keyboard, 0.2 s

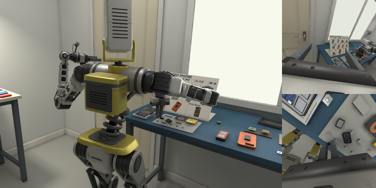R 128 448 1175, 0 100 0, 94 0 33, 11. L -289 139 1388, 91 7 41, 41 1 -91, 110. Base. Camera 500, 1 26 97, 100 -4 0

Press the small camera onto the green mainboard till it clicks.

R> a3 r16 w30 i4 q3 l1 x11
